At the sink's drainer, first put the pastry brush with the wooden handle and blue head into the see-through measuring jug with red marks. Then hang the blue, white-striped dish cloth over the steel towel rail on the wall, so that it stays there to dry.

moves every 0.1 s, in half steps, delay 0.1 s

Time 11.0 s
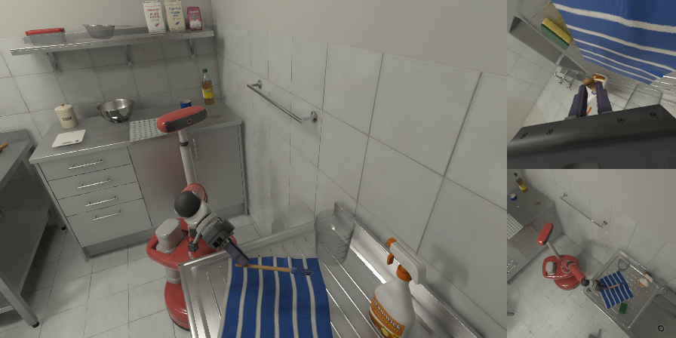C531 R489652380568550447510566574017e433674480

R513428527445504529500
R516430530445504529500
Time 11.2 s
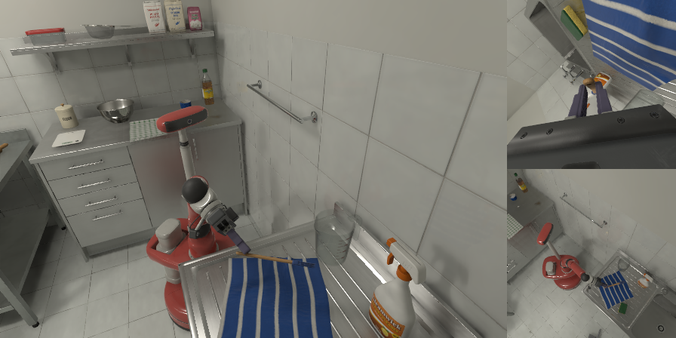C531 R490644382562545436503580560017e435671486

R519434534445502529500
R522438537444500531500
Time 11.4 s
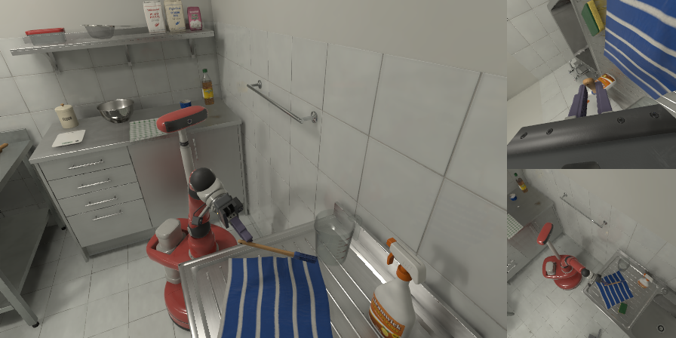C531 R492637386557538427494590542017e436668493

R525444540446498532500
R528448542448496533500
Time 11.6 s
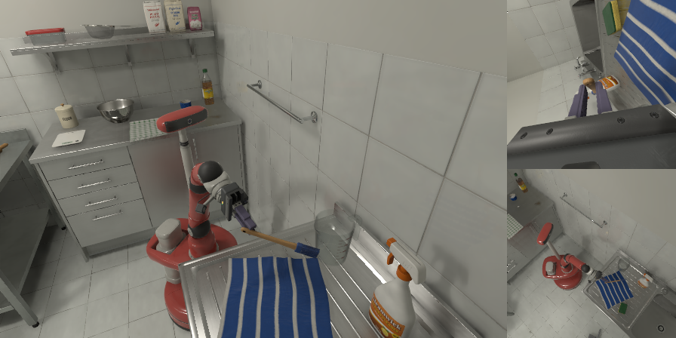C531 R494631389553529421483596524017e436665500

R531454545450494533500
R535458547451492536500
